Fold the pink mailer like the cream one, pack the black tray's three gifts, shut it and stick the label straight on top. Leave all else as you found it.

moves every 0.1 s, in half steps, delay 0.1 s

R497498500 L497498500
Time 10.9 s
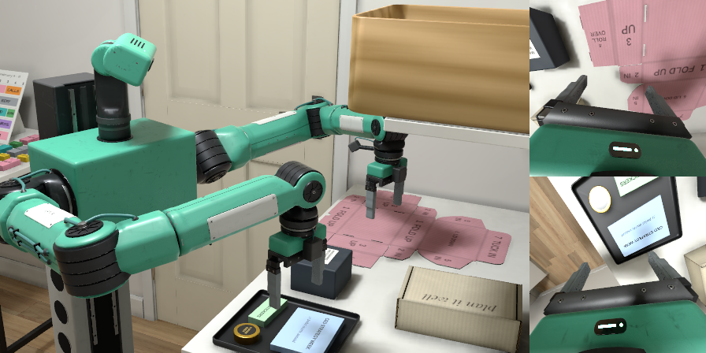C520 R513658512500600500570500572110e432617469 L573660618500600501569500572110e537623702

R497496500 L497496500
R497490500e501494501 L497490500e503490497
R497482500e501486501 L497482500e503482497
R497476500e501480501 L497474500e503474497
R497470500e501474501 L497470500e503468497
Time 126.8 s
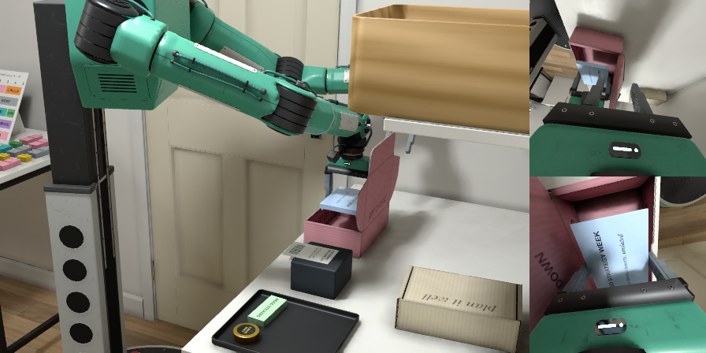C520 R556668651500600500412500547105e509583576 L592640679473582449589501455050e515597726

R498500496
hold
hold
hold
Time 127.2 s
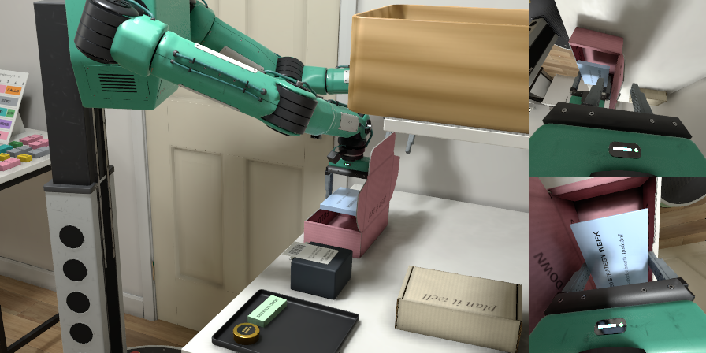C520 R556669651500600500412500547105e509584576 L592640679473582449589501455050e515597726

hold
R500522494
R500550492
R498566493
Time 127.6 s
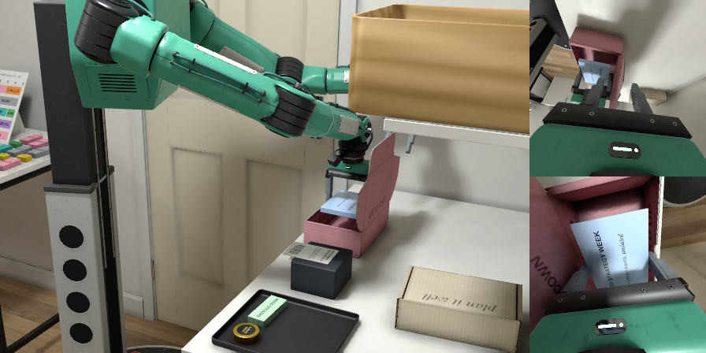C520 R557672650500600500412500547105e509585576 L592640680473582449589501455050e515597726

R500568497e484532537
R499560499
R499546499
R499534499
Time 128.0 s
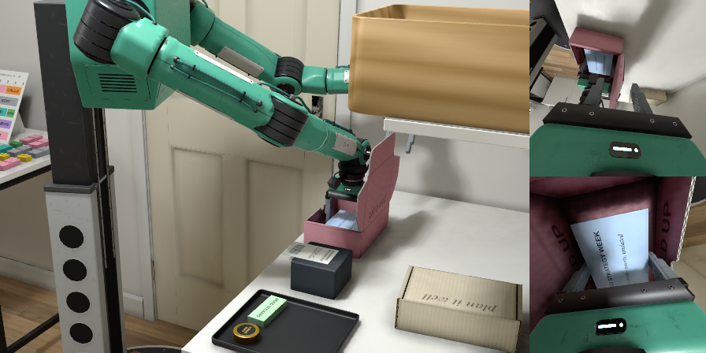C520 R557687650500600500412500547105e505592582 L592640680473582449589501455050e515597726

R497524497
hold
R496500499
hold
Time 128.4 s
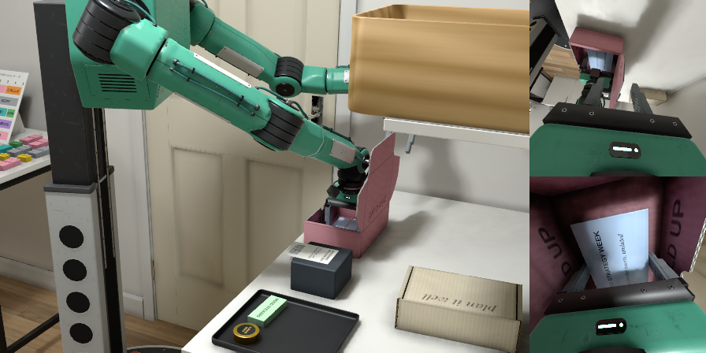C520 R557692650500600500412500547105e503595585 L592640679473582449589501455050e515597726

hold
R496498499500500500510
R496492499
R497464497
R499430499
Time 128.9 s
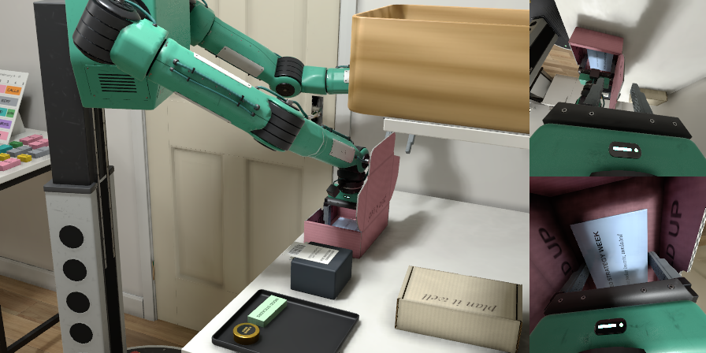C520 R557689650500600500412500547110e504594583 L592640680473582449589501455050e515597726

R497412497e526456467
R493410496e524454468
R484422485e517460458
R472436471501500501460
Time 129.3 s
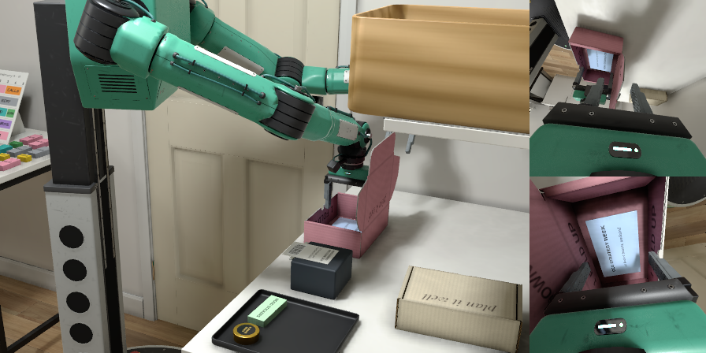C520 R556672649500600500412500547110e508586577 L592640679473582449589501455050e515597726

R457450452501500501460
R447458434500500500460
R442474421499500501469
R443486414e481486409
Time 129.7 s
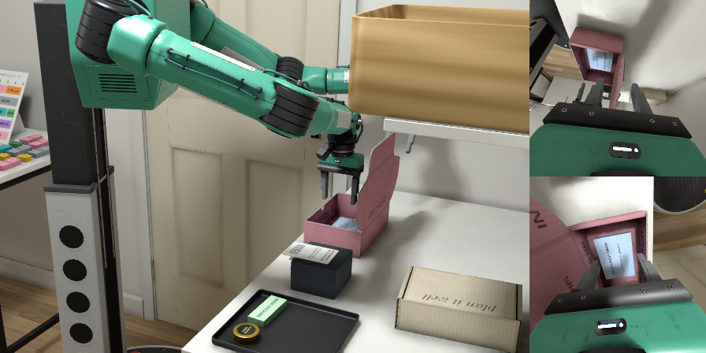C520 R545662635500600500412500547058e508580554 L592640679473582449589501455050e515597726

R446494411e474486408
R447496410e467490409
R445498410e462492412
R445500410e459488415
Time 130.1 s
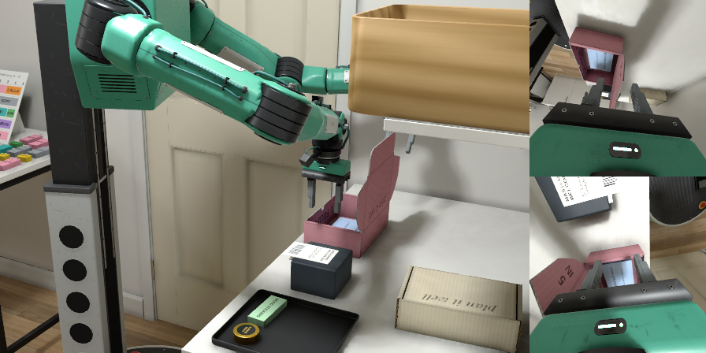C520 R535661619500600500412500547058e503577539 L592640679473582449589501455050e515597726

R447498410
R450498410
R450500410
R450500410500502500500
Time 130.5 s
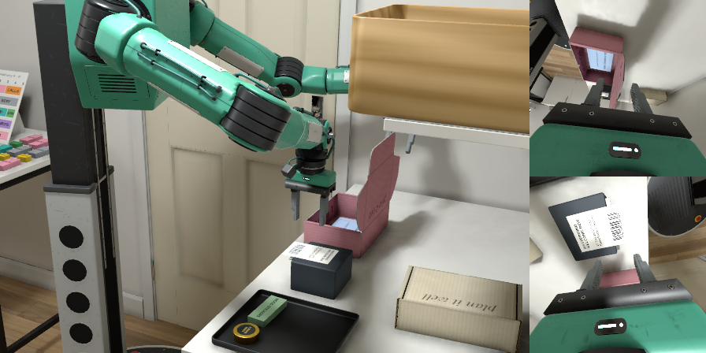C520 R524660599500600500412500547058e493574520 L592640679473582449589501455050e515597726

R452500408500504500500
R453500407e434478433
R454500408499502501500e433474437
R457500411500504500500e430476443
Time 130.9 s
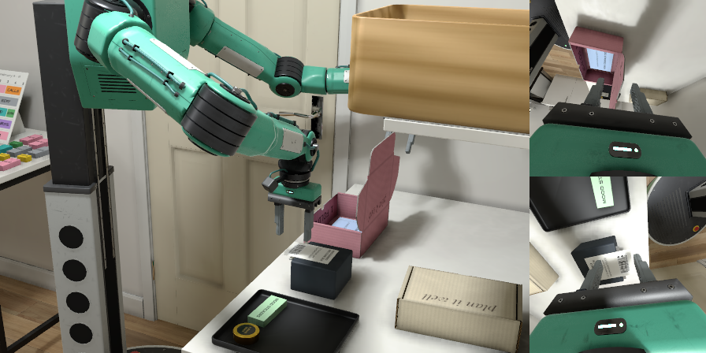C520 R513661576500600500413500549058e474569499 L592640679473582449589501455050e515597726

R459502418500504500500
R461504425
R464510431499502501500
R468520437500504500500
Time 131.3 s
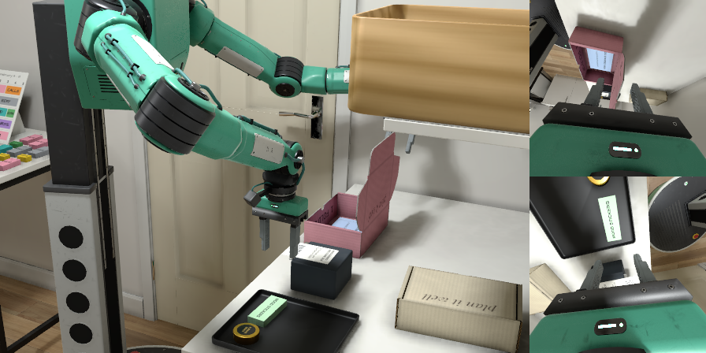C520 R506662560500600500414500551058e462566491 L592640679473582449589501455050e515597726

R476538450
R482556464
R490570485e512524511
R497572497
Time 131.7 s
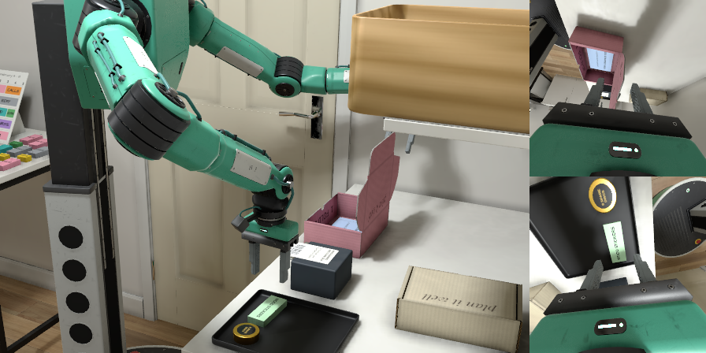C520 R501674550500600501415500552058e454568488 L592640679473582449589501455050e515597726

R499544501
hold
R499498501
hold
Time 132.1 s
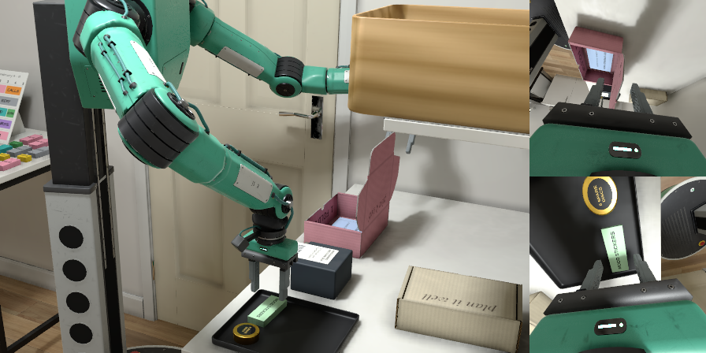C520 R501680550500600501415500552058e455571489 L592640679473582449589501455050e515597726

R499502501
R498520496
R495540490
R495546490
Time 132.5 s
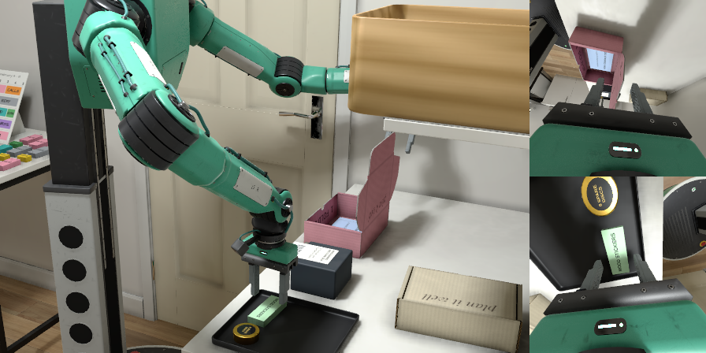C520 R501683549500600501414500552058e456572490 L592640679473582449589501455050e515597726

R497538497
R499522501
hold
hold
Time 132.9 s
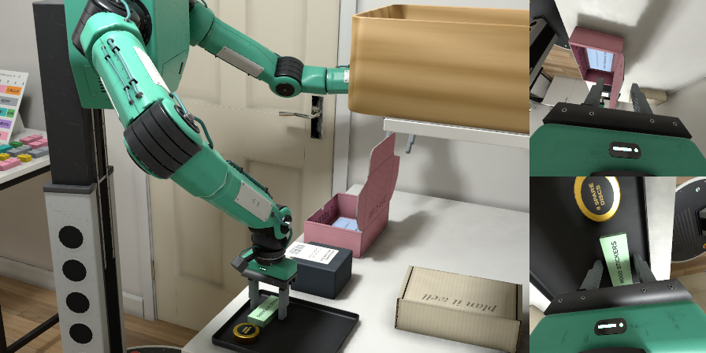C520 R501691548500600501414500552058e457576492 L592640679473582449589501455050e515597726

hold
hold
hold
R497498503
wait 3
R499498501500500500476
hold
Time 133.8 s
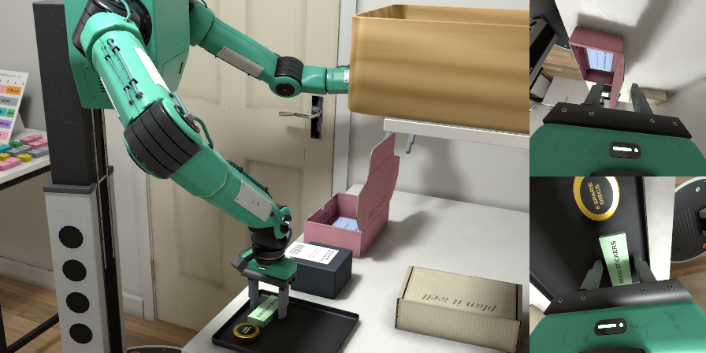C520 R501690548500600501414500552053e457576492 L592640679473582449589501455050e515597726

hold
hold
hold
R497498500500500500494
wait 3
R499464501
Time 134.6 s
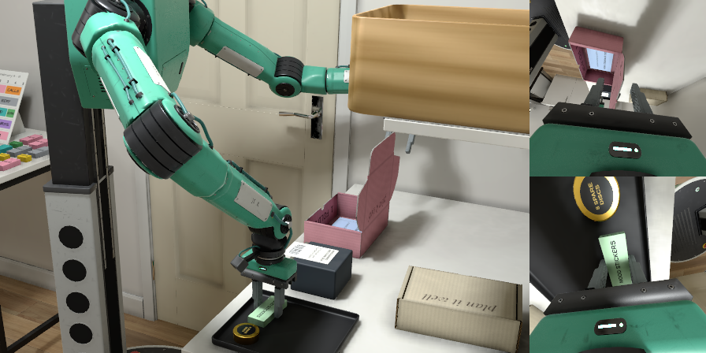C520 R501690548500600501414500552039e457576492 L592640679473582449589501455050e515597726

R499428501
R499410501e484454479
R499406504e488454483
R506412520499498501500e504464493
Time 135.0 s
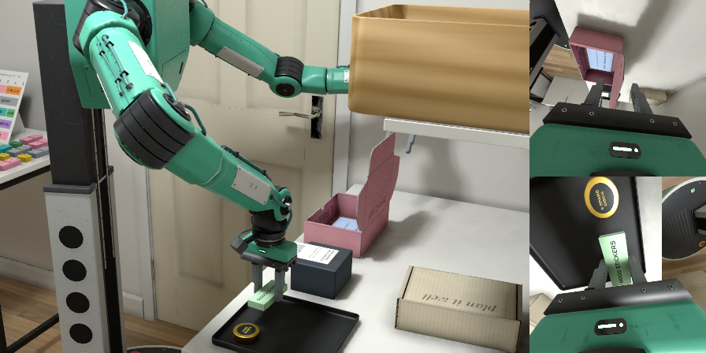C520 R501675549500600501415500552039e453567487 L592640679473582449589501455050e515596726

R516426539
R525448559500498500500
R532470571500498500500
R537486581500498500500
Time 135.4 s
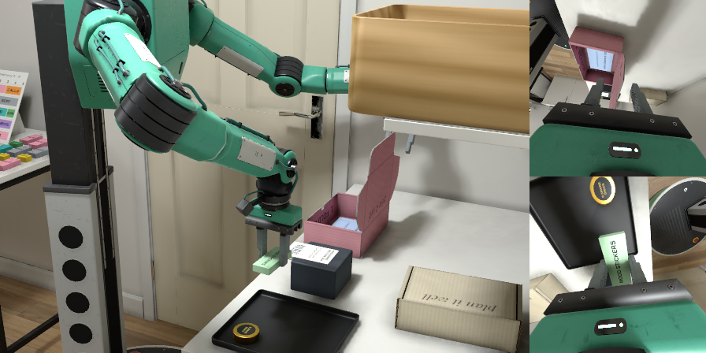C520 R504662556500600500414500551039e457564488 L592640679473582449589501455050e515596726

R538494588500498500500
R540496592500496500500e584522559
R540498592e583520566
R540498592501498499500e576518568
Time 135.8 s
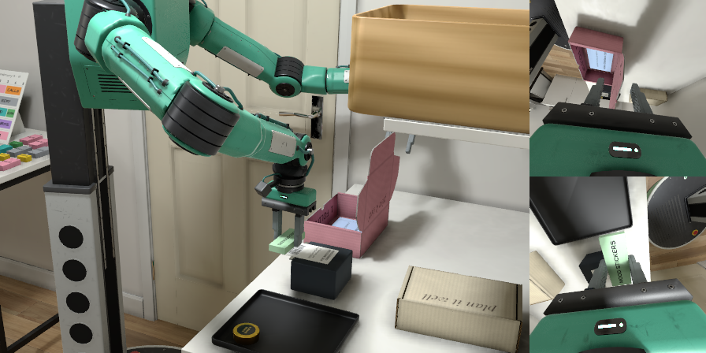C520 R513660575499600500413499549039e474569499 L592640679473582449589501455050e515597726

R540498592501496499500
R543498592
R544498590
R546500589
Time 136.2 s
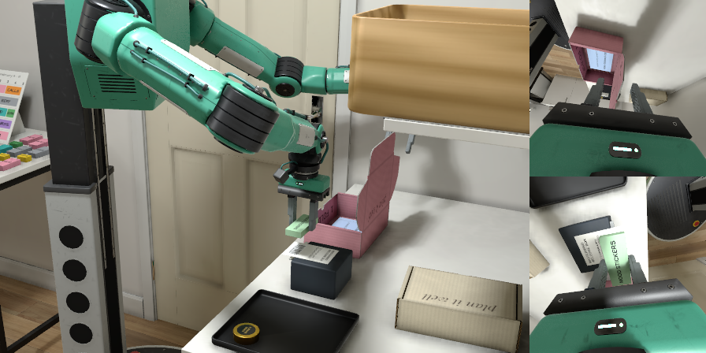C520 R524660598500600500412499547039e492574519 L592640679473582449589501455050e515597726

R547500590
R546500589e550510587
R547500588e547506593
R548500586
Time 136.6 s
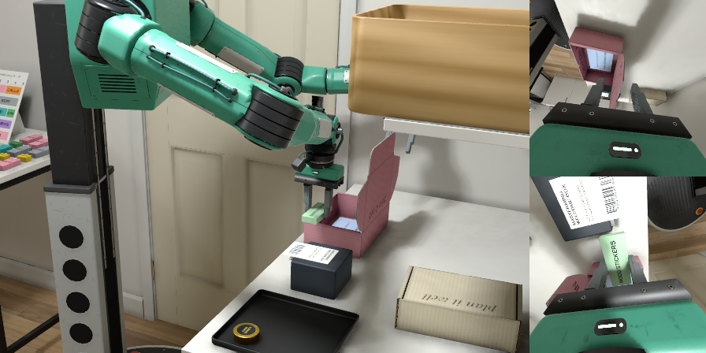C520 R533661615499600500412499547039e500577533 L592640679473582449589501455050e515597726

R548500586
R548500586
R548502586
R550508585
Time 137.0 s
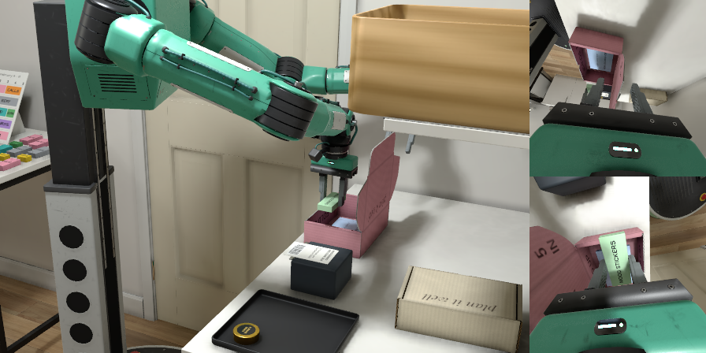C520 R546662637499600500412499547039e509580559 L592640679473582449589501455050e515597726

R551516580e512510610
R549526570
R544530558
R525520532
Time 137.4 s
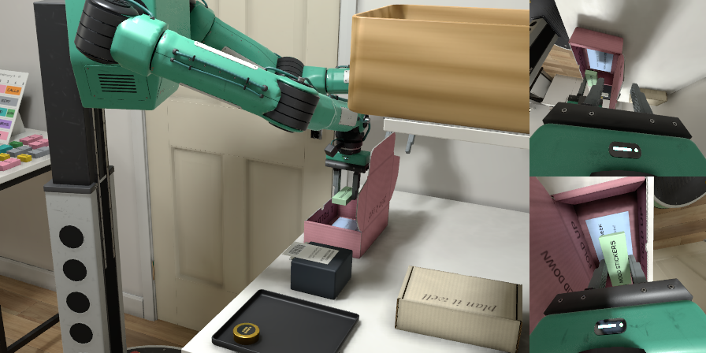C520 R556665653499600500412499547039e510582577 L592640680473582449589501455050e515597726

R507506507
hold
hold
hold
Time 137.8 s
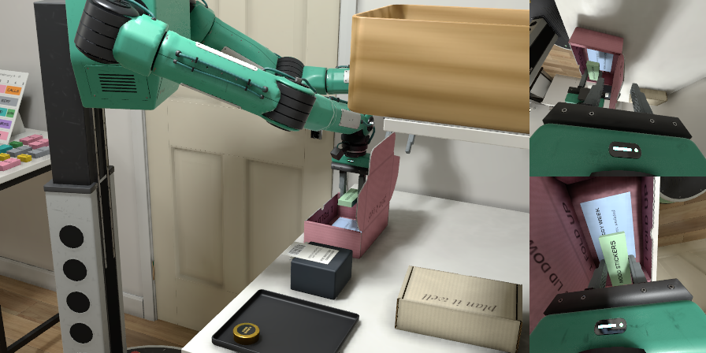C520 R559668657500600500412500547039e509584584 L592640679473582449589501455050e515597726

hold
R501530496
R505562494
R501572496
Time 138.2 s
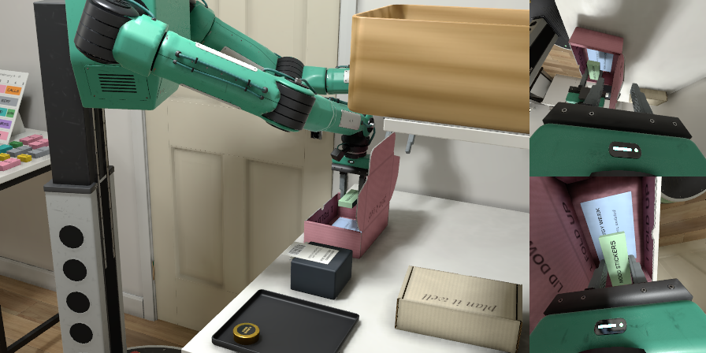C520 R560671657500600500412500547039e508585585 L592640680473582449589501455050e515597726

R500564497
R498550496
R497530497
R497512497
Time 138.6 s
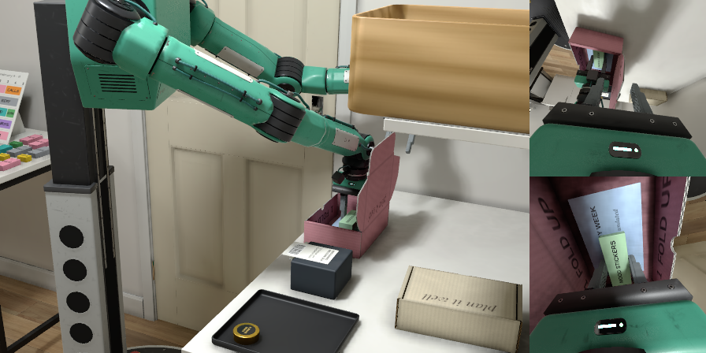C520 R560687657500600500412499547039e503593593 L592640680473582449589501455050e515597726

hold
R497500497
hold
R497500497500500500519
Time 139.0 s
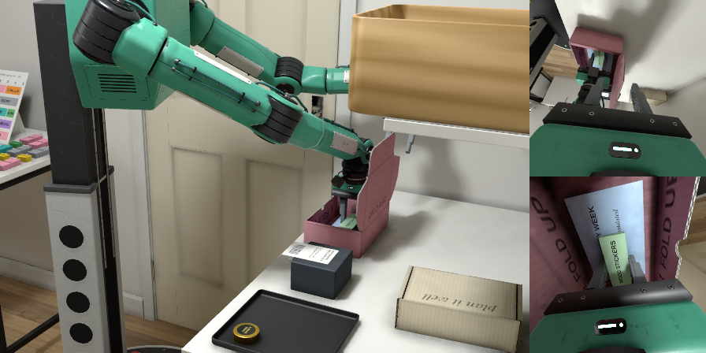C520 R560687657500600500412500547039e503593593 L592640679473582449589501455050e515597726

R497498497
R497490500
R497460500e515476487
R497428497
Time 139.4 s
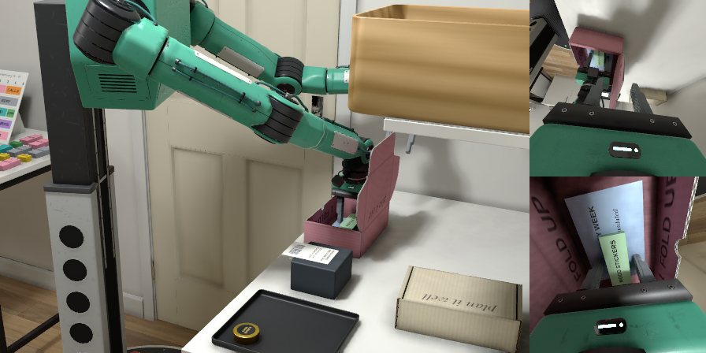C520 R560684657500600500412500547058e505591592 L592640680473582449589501455050e515597726

R494414492
R487418488
R472432474
R457446455500500500513e511472423
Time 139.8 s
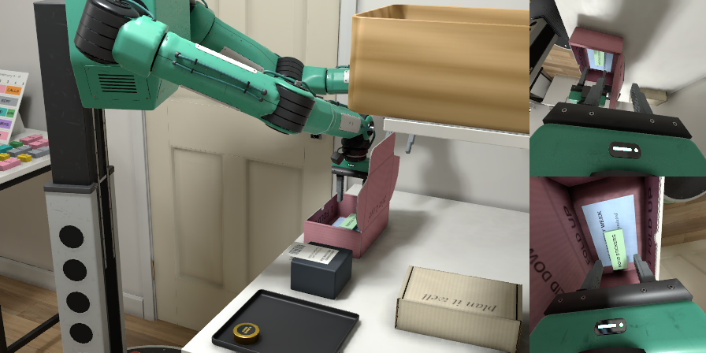C520 R559669655500600500412500547058e509585583 L592640679473582449589501455050e515597726

R448460435e504476408
R442470421e495482403
R440484412e487490400
R443494409e480494404
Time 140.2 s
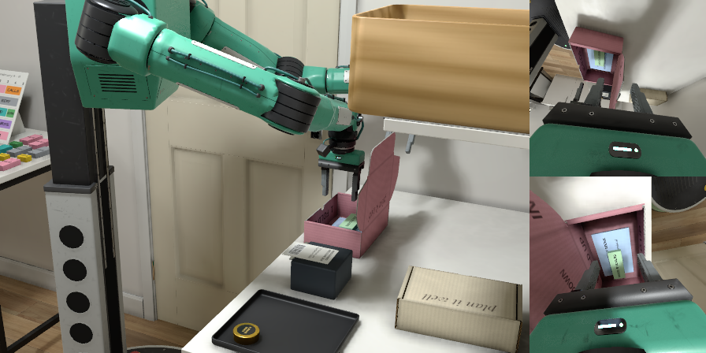C520 R546661638501600500412500547071e509579557 L592640679473582449589501455050e515597726

R444498407
R446498406
R443500406
R444500407e460490416
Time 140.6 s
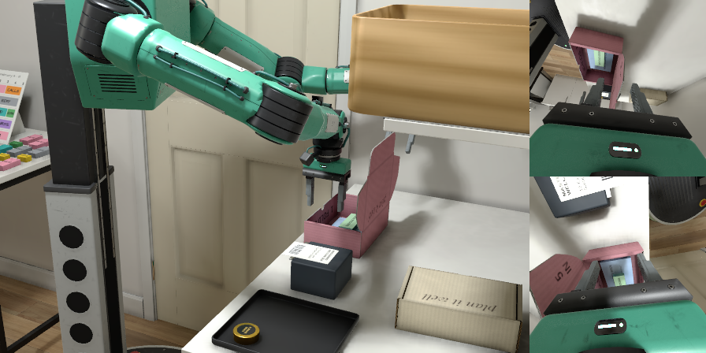C520 R535660618501600501412500547071e501577535 L592640679473582449589501455050e515597726

R447500407e456486418
R447498407e452484420
R447498407
R450498407
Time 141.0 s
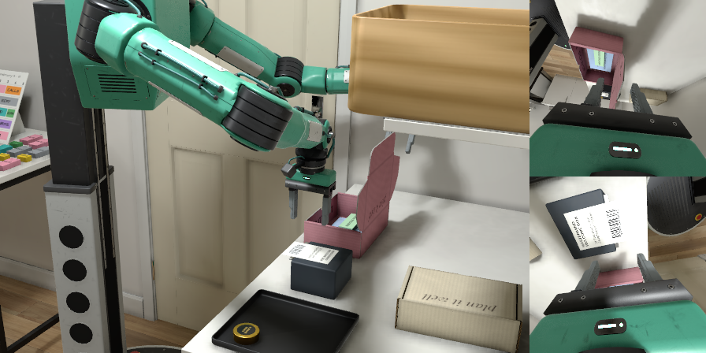C520 R523660597500600501412500547071e490574516 L592640679473582449589501455050e515597726

R450498407
R450500407
R450500407e431474436
R453500407
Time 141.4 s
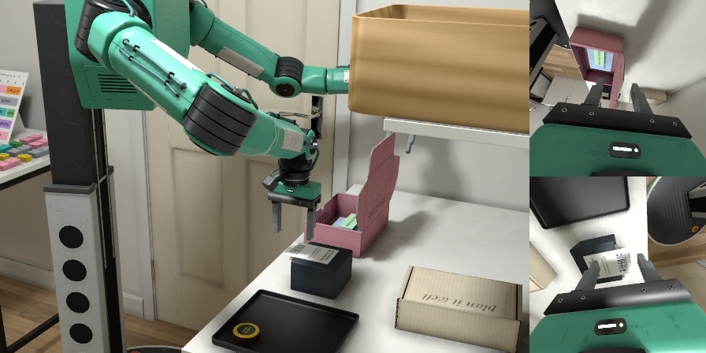C520 R513660577500600501412500547071e474569500 L592640679473582449589501455050e515597726

R454498408
R453498407
R451500405
R453500407
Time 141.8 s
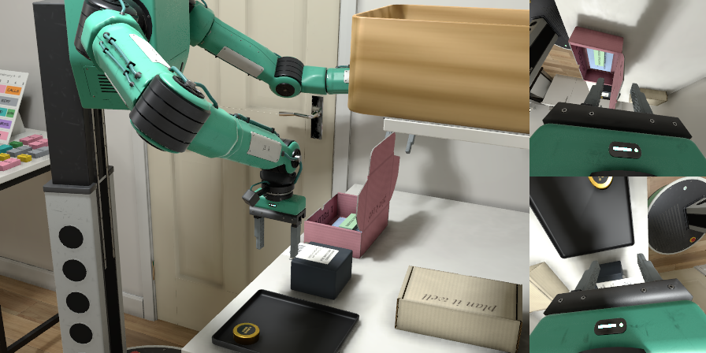C520 R503660556500600501412500547071e455564487 L592640679473582449589501455050e515597726

R456500415e425470469
R459502421
R464508428
R467518436
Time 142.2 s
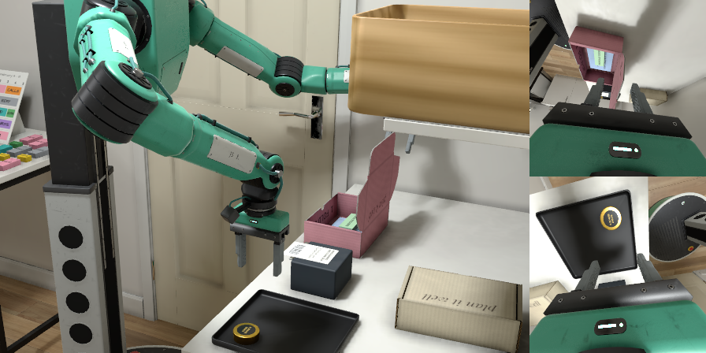C520 R495661539500600501412500547071e442559482 L592640679473582449589501455050e515597726

R473536450
R479556464
R489570482
R496572496
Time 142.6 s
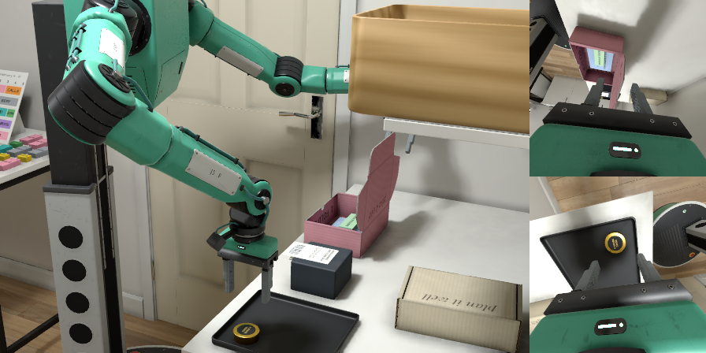C520 R490671529500600500412500547071e434558480 L592640679473582449589501455050e515597726

R499546501
hold
hold
hold
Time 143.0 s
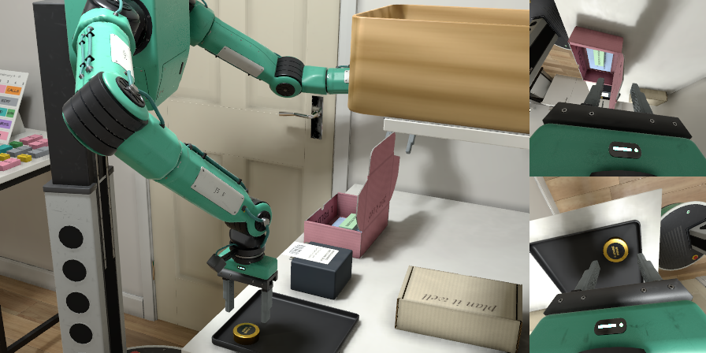C520 R490679529500600500412500547071e438563482 L592640679473582449589501455050e515597726

R498520493500500500495
R498542485e523512508
R497548489
R497540497
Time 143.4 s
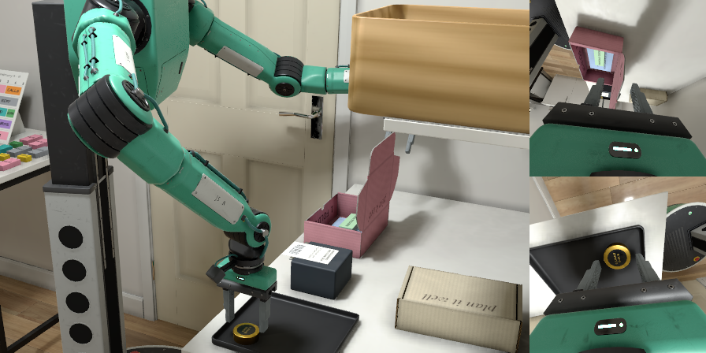C520 R490685527500600501412499547066e439564482 L592640679473582449589501455050e515596726

R496522502
R499504501
hold
hold
